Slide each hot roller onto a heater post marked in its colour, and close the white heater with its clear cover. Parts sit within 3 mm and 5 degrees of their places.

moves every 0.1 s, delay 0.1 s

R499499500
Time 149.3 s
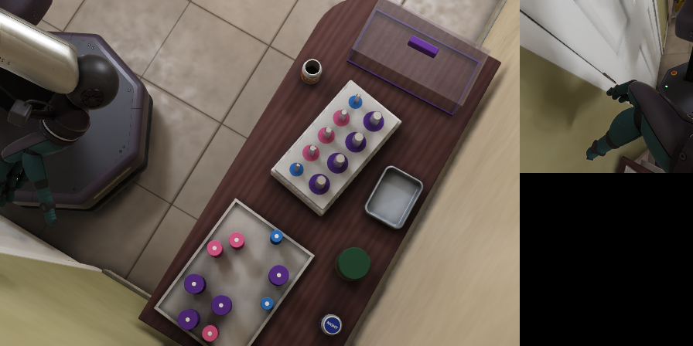C579 R412773288492541409414543527096t515488623i521606624m504606625r487607622l472604602e377687350

Rm500498500
Ri498500500m500481499r500489501l500498501
R498500501i496500500m500456485r500458494l502476507
Ri495500500m502444462r502436467l506446496
Rm502457456r503447447l507438468
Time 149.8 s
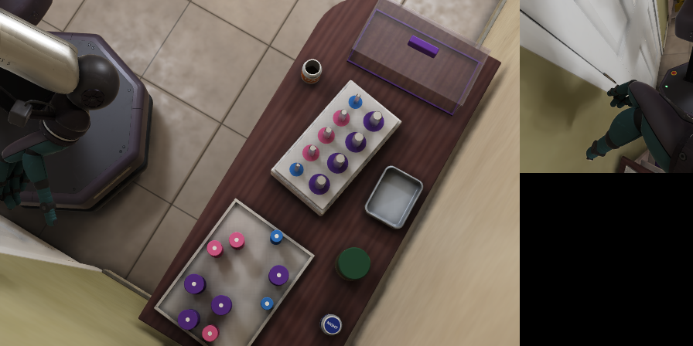C579 R412773288492541409414543527081t515488623i518606624m504563611r488565615l474579609e377687350

Ri498500500m502481467r502475452l504461454
Rm501495486l501487464
Rm500498493l501500483
Rt500501500i499499500m500500495r500500498l501500495
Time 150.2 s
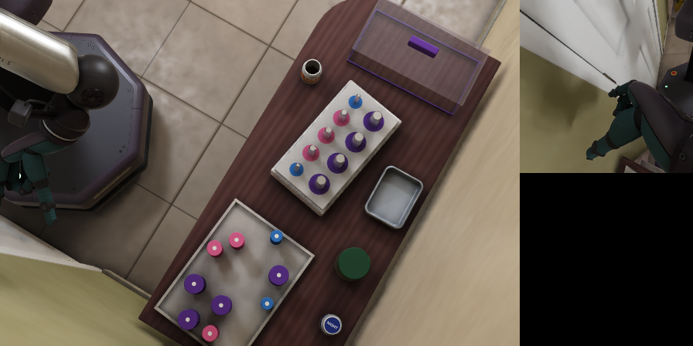C579 R412773288492541409414543527071t515488623i516605624m506543578r490540567l478539563e377687350

R499500500t500511501i499489501l501500496
R500501501t500512501
R500502501t500515501i500485501
Rt500513500i500487500
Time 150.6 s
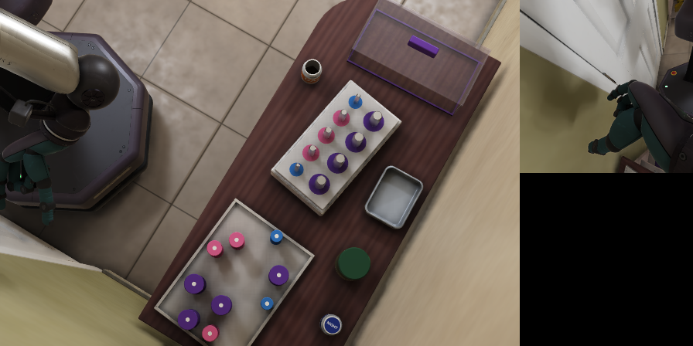C579 R412773289492541409414543527053t515500624i515593625m506544574r490540567l479539560e378687350

Rt500513500i500487500
Rt500503500i500499500
Rt500514499i501488499m500500499r500501498l500500499
Rt500504500i500496500m500499500r500501500l501500500
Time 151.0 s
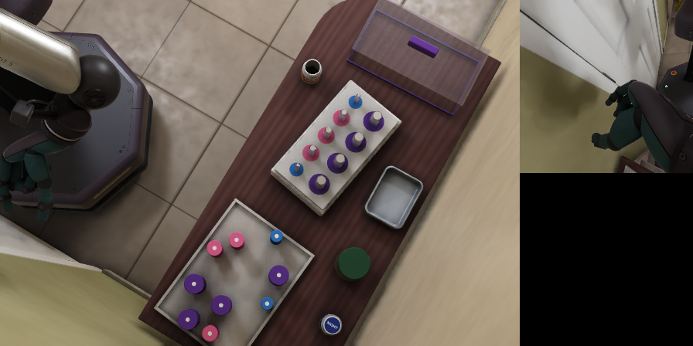C579 R412773289492541409414543527032t515514624i515579625m506544574r490540566l479539559e378688350

Rl501500500
Rt500507499i500491499r500500499
R497499501t500499500i500501500r500499500
Rt500499500m500501500
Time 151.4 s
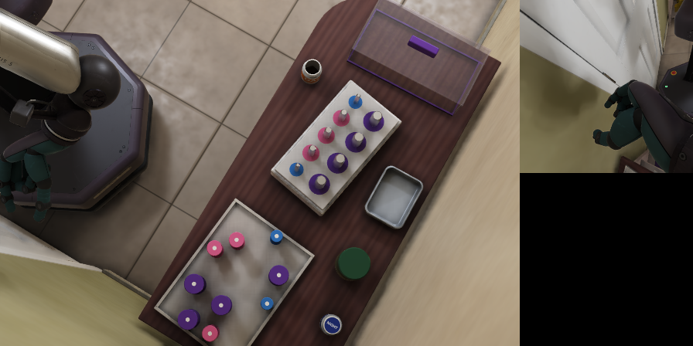C579 R412773289492541409414543527025t515518624i515574625m506543574r490540566l479539559e378688350

Rr500500501
hold
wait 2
R500501501500501498500
R503506502501502495500
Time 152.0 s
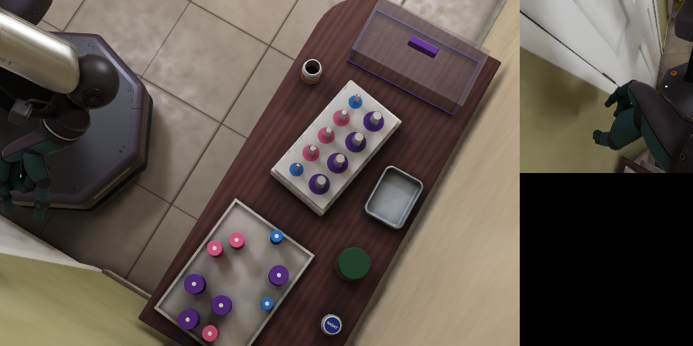C579 R412773289492541409414544527031t515515624i515578625m506544574r490540566l479539559e378687350

R508514504503504491500
R513523507505506486500
R520531511507509481500e509505491
R527537515509512476500e511506490
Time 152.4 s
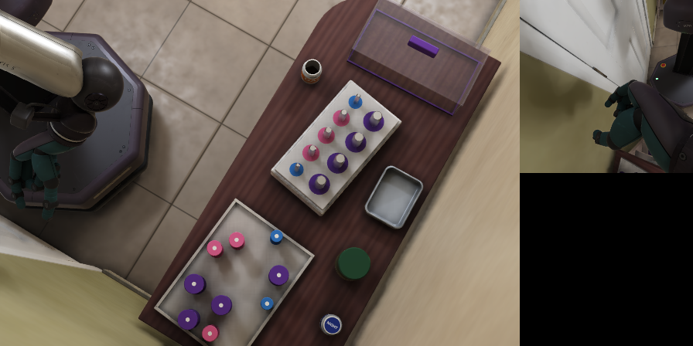C579 R418782292492548413426556537031t515515624i515578625m506544574r490540566l479539559e379689348

R535542520510517472500e514507489
R543545525512522468500e516509486
R552547529513527465500e518511484
R561546533515532462500e519513483
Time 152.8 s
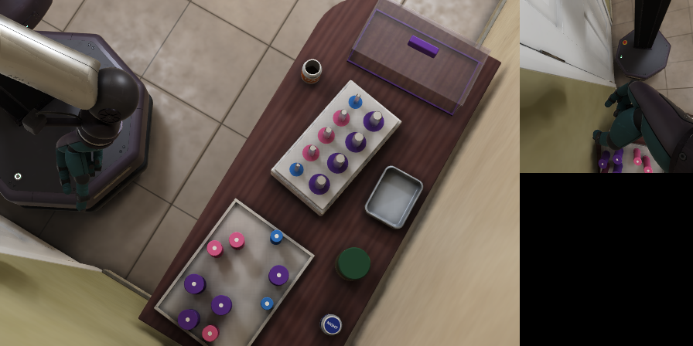C579 R433799301490563423464570562031t515515624i515578625m506544574r490540566l479539559e385692343

R571543535517538461500e521515483
R579538535518544460500e523517483
R587531533520550460500e525519482
R593524527522555460500e526520482
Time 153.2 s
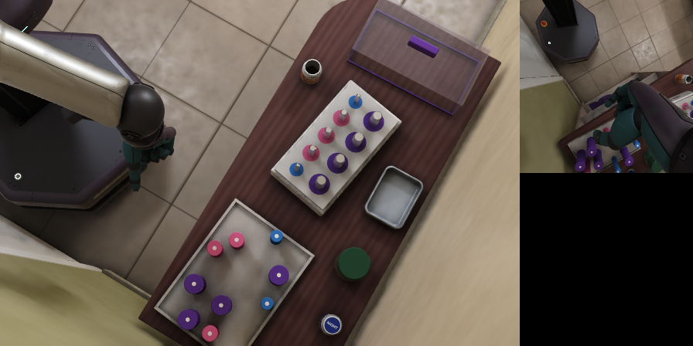C579 R457812312488580441524560577031t515515624i515578625m506544574r490540566l479539559e394697337

R597516519524560461500e528523483
R598510508526564463500e529525484
R595505495527567465500e530528485
R588502481528568467500e530529487
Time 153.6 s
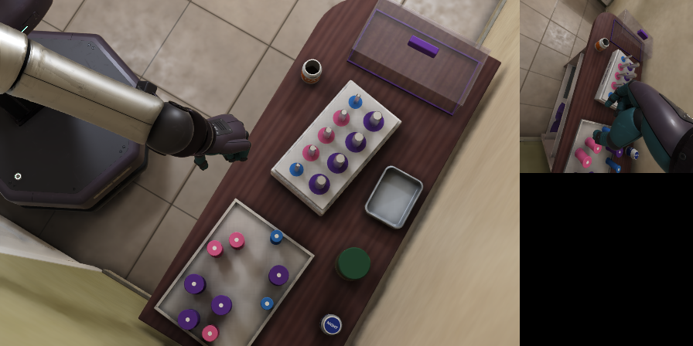C579 R495817318498598480594508533031t515515624i515578625m506544574r490540566l479539559e404706333

R579501468529569468500e530531488
R566503457528569469500
R551506448527569471500
R536510443525568473500e528533494
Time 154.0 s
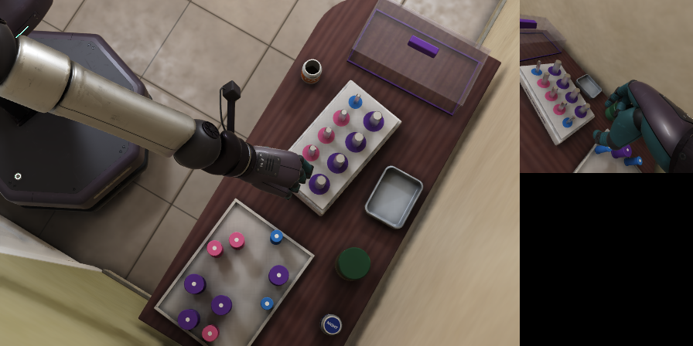C579 R518818307524597503590479461031t515515624i515578625m506544574r490540566l479539559e414716329

R520514440523566474500e528532498
R506518442520564476500
R493521447517560478500e524532500
R482524453514557480500e522530503
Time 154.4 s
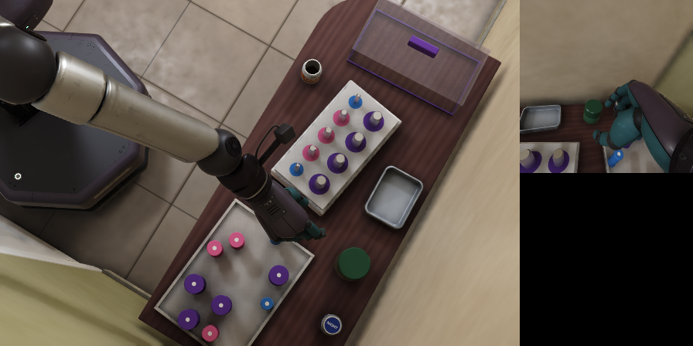C579 R524824287552585498529480406031t515515624i515578625m506544574r490540566l479539559e423727329

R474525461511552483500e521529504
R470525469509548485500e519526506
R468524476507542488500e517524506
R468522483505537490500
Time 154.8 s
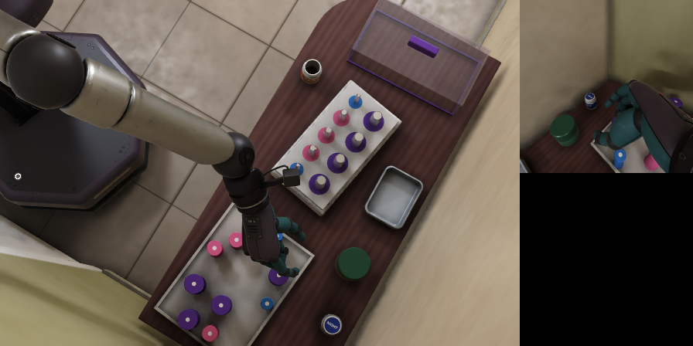C579 R514833273559576472464494407031t515515624i515578625m506544574r490540566l479539559e430736331

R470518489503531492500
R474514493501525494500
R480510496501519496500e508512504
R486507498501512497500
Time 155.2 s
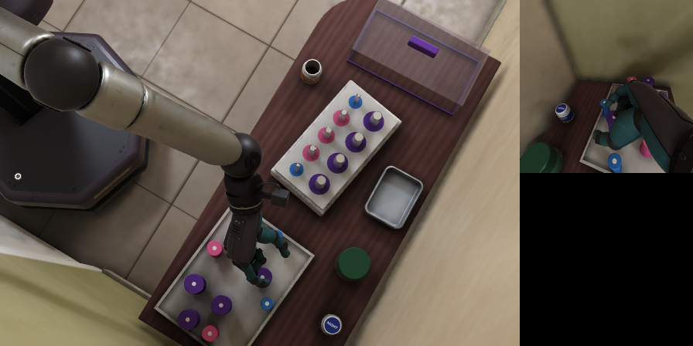C579 R506838270555572458440499420031t515515624i515578625m506544574r490540566l479539559e433741331

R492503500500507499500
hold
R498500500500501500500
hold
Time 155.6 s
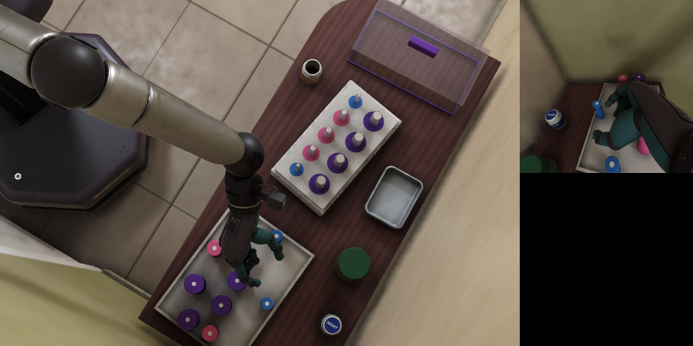C579 R505839270553572455435500424031t515515624i515578625m506544574r490540566l479539559e434742332

hold
R497499499
R490499496
R480500491500502500500
R465502484500508500500
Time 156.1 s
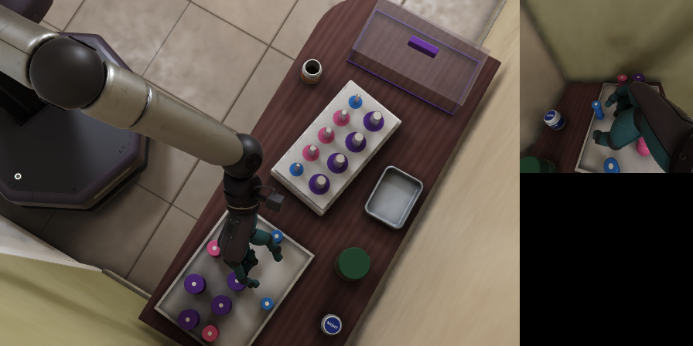C579 R502839268552572455435500424031t515515624i515578625m506544574r490540566l479539559e433741331

R454503478500513500500
R447503474500518500500
R444503473500520500500
R443504473500520500500
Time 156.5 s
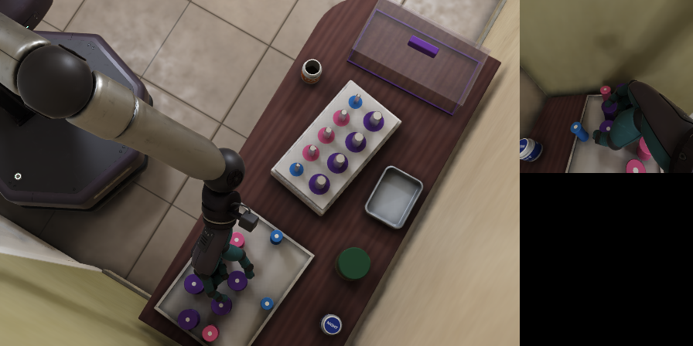C579 R485841260543572446422500438031t515515624i515578625m506544574r490540566l479539559e429739327

R445504474500519500500
R452503477500514500500
R463503482500509500500
R477501489
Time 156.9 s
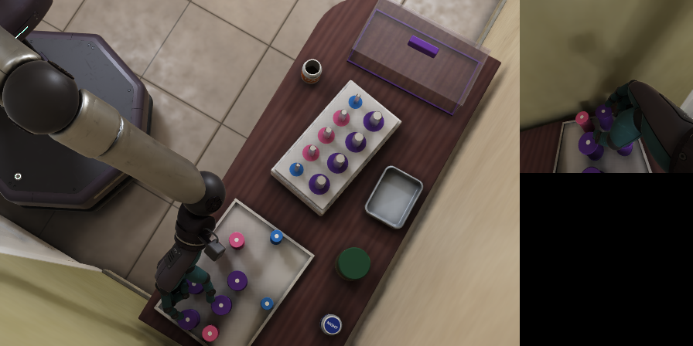C579 R468842251533572439412500453031t515515624i515578625m506544574r490540566l479539559e425739322

hold
hold
hold
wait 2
R500505499
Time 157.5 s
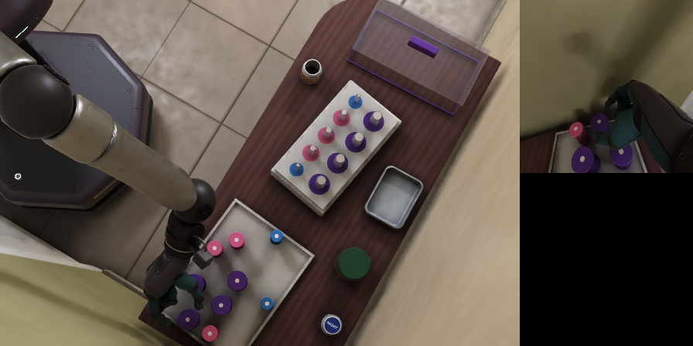C579 R466842250532572438411500454031t515515624i515578625m506544574r490540566l479539559e424739321

R501511497
R502516494
R503516493t500505500i500495500
R501512495
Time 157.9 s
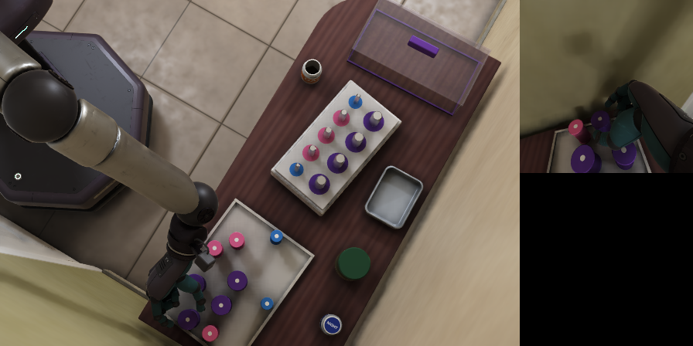C579 R467848248532572438411500454028t515517624i515576625m506544574r490540566l479539559e425743320

R500507497t500505500
R499503499t500504500i500496500
Rt500504500i500496500
Ri500496500
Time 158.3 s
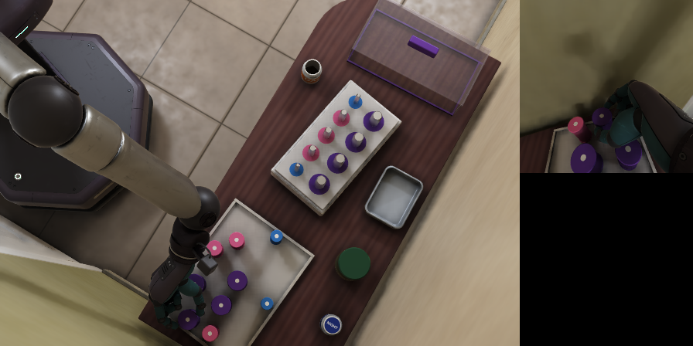C579 R467849247532572438411500454021t515522624i515572625m506544574r490540566l479539559e426745319

R499499500t500504500i500496500
R499497500t500503500r500500499
R499492500t500509498i501491498m500500498r500500497l500501498
R499480501t501515496i502484496m500500497l500500497
R501466502t501516496i502484496m500500497r500500497
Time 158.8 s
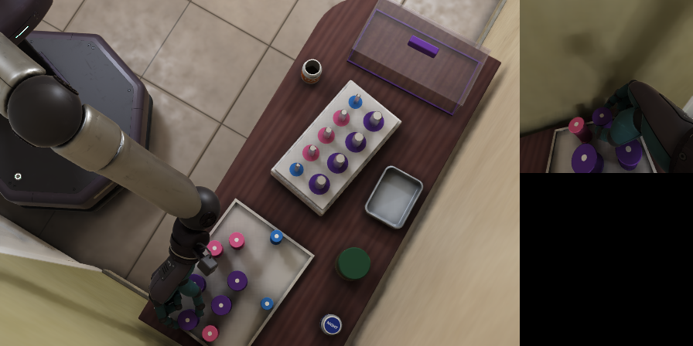C579 R467847247532572438411500454019t515523624i515570625m506544572r490540564l479539558e425744320

R507452509500499500500t502517496i502483496m500500497r500500497l501500498
R514446517500497500500m500500497r500500497l501501498e494463517
R525452529500494500500m500500497r500500497l501501498
R534464538500490500500m500500497r500500497l500500498
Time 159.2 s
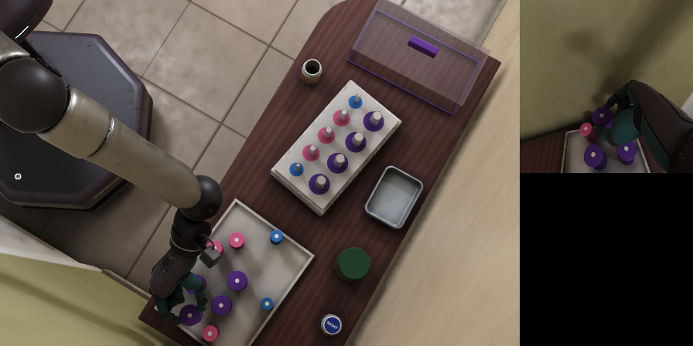C579 R472830252534572439413500451018t515524624i515570625m506544569r490540561l479540555e423731325

R541478545500487500500
R544487548500484500500m500500497r500501497l500500498
R544492549500482500500
R544493549500481500500m500500497l500501498
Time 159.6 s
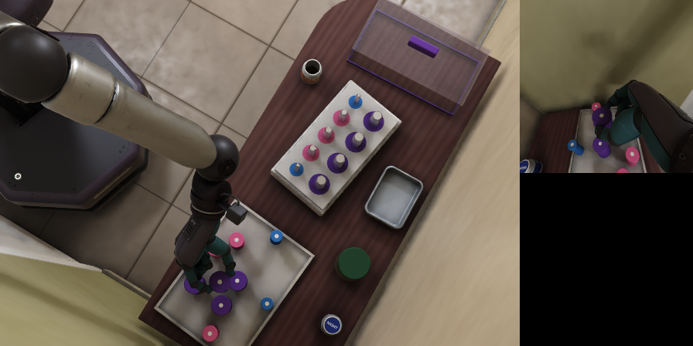C579 R487824269544572446423500437018t515524624i515570625m506544565r490541558l479540553e425726332

R544494550500481500500
R545493549500482499500m500501498r500501499l500501499
R545494549500481499500
R545493549500481499500
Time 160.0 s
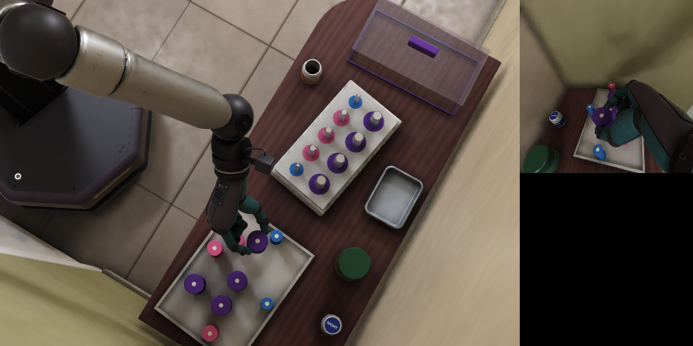C579 R503823286555572458439500421018t515524624i515570625m506545563r490541557l478541551e429725339

R544493549500481500500r499501499l500501499
R545493549500481500500
R545494549500482500500
R545494548500481499500
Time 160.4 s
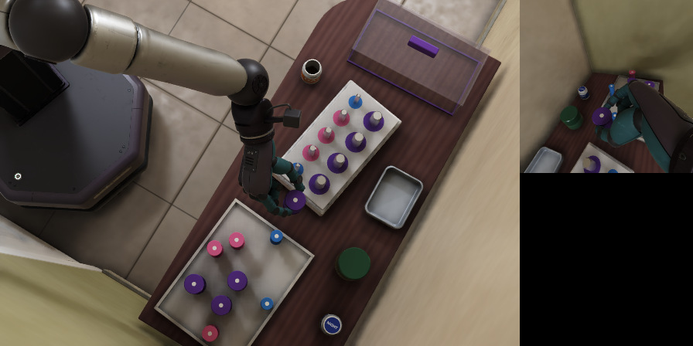C579 R520821304563572471458500409019t515524624i515570625m506545563r490542556l478542551e432726345

R545493549500481499500
R545494548500481500500
R545495548500482500500e514513517
R545498548500483500500
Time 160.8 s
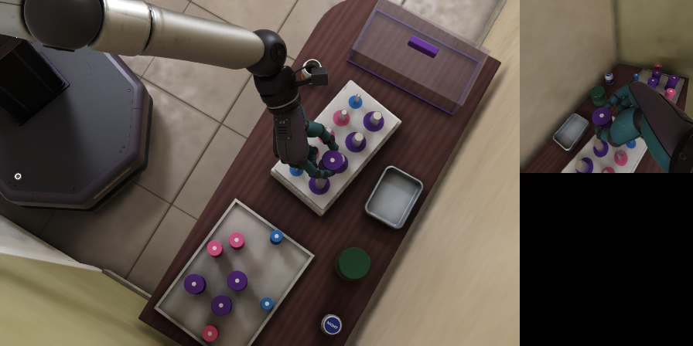C579 R536819322568572485479500402019t515524624i515570625m506545563r490542556l478542551e436729350

R545503549500486499500
R543508548500489499500
R537511541500493499500
R529512533
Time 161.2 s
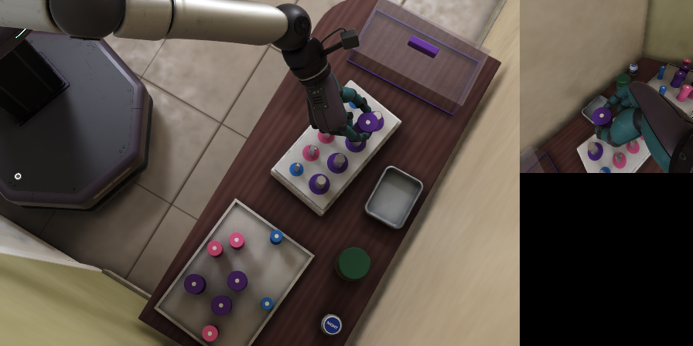C579 R552822339569572496494500400019t515524624i515570625m506545563r490542556l478542551e442739356

R517507519
R507503509
hold
hold
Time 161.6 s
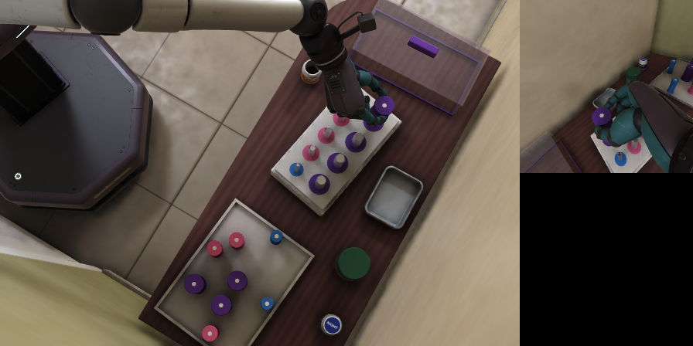C579 R556824344569572496495500400019t515524624i515570625m506545563r490542556l478542551e445744360

hold
R498503500
R498506500
R498509500
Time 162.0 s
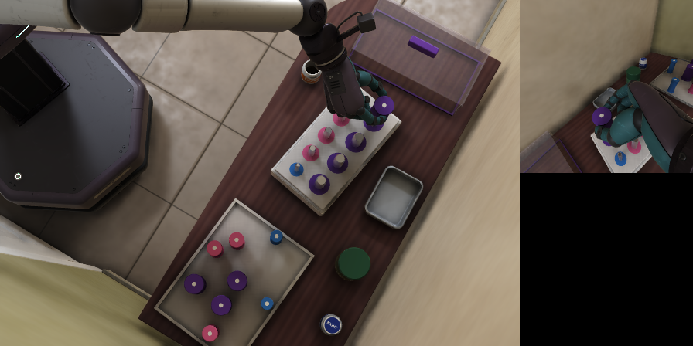C579 R556825344569572496495500400019t515524624i515570625m506545563r490542556l478542551e445745360

R498511500
R498516500
R498521500
R498525500t503517496r500501500
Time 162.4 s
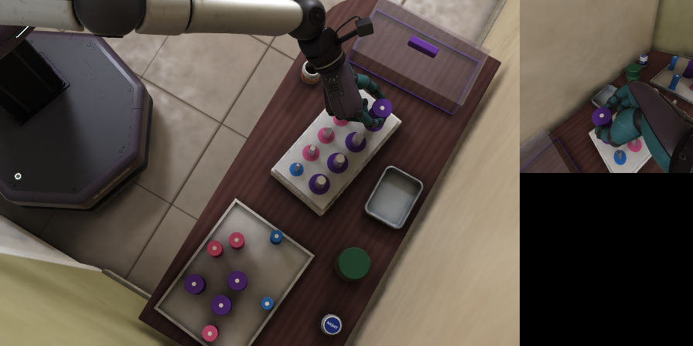C579 R556832344569572496495500400019t515524624i515570625m506545563r490542556l478542551e446748360

R499524500t502513497i501487497
R498519500t500504499i500496499
R498511500t499499500i500501500r500499500
R498505500t500497500i501503500
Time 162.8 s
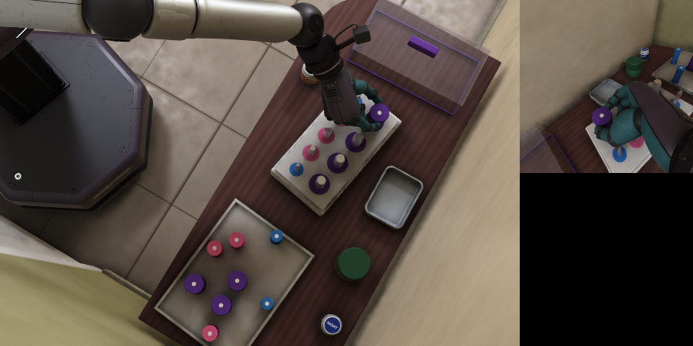C579 R556838344570572496495500400021t515522624i515571625m506545563r490542556l478542551e447754361

Rt500495500i501505500
hold
Ri500503500m500499502r500500502l500499501
Rm500499506r500500504l500499503
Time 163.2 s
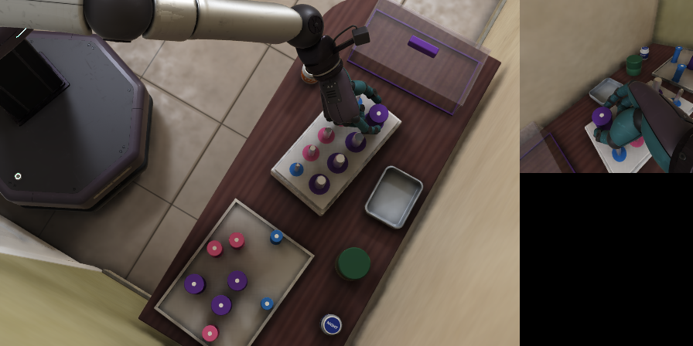C579 R556839344570572496495500400027t515518624i516576625m506545563r490542556l478542551e448754361

R498498500r500497504l501498506
R498495500m500500506r500499506l500499504
R498491500m500500506r500500504
R499484500r500500504l500500502
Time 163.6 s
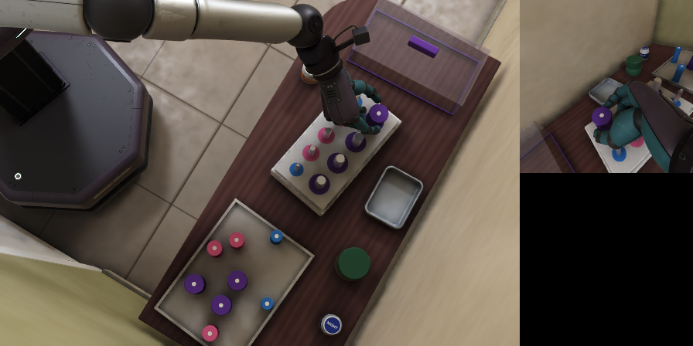C579 R556838344570572496495500400027t515518624i516576625m506544571r490540563l478540556e447753361

R497478498t500498500i499502500m500500503r500500502
R487479490r500500502
R475485480t500498500m500500501r500500502l501500502
R461494468500501500500i500501500
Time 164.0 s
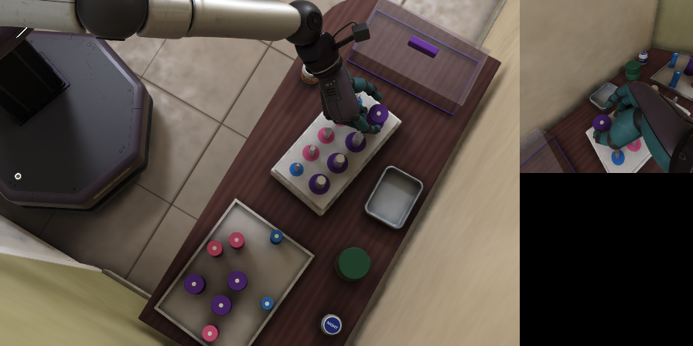C579 R552831340570572496495500400030t515516624i515578625m506544574r490540566l478540558e445746358

R453500461500502500500e484468481
R448504457500503500500l500499501e484471482
R448506457500504499500
R447507456500505499500
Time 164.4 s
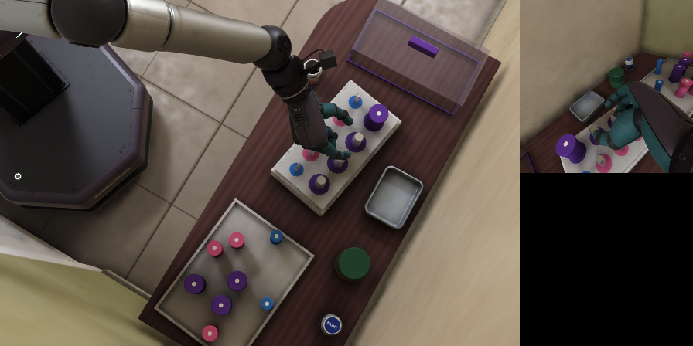C579 R537832327570571494492500400030t515516624i515578625m506544574r490540566l479539559e439735351

R447507456500506499500
R447507456500506499500
R448506456500506499500
R448507456500505499500
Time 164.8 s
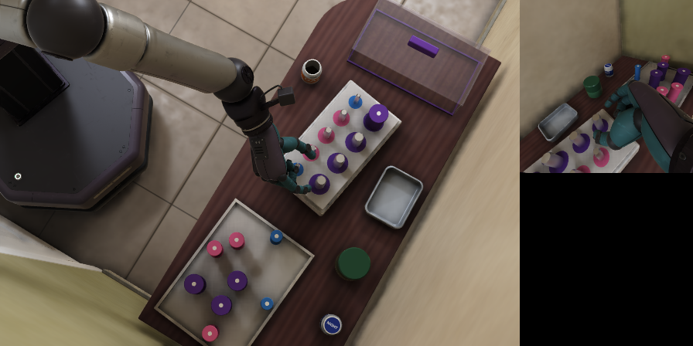C579 R517835309570570489484500401030t515516624i515578625m506544574r490540566l478539559e434729344

R448507456500505499500
R447507457500505499500
R447506457499506499500
R447506457500506499500
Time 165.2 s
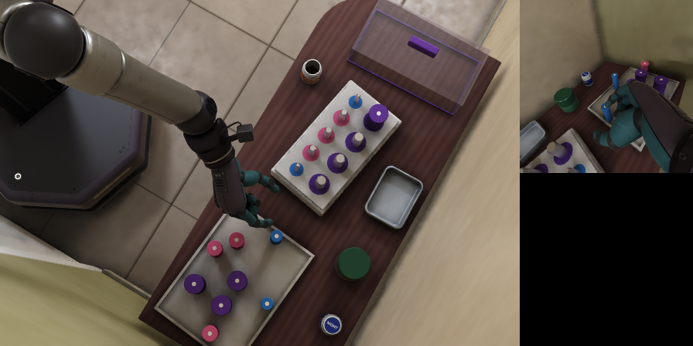C579 R499838293570569484478500402030t515516624i515578625m506544574r490540566l478539559e428726336

R448507457500505499500
R448507456500505499500
R448507456500505499500
R448506456499504499500
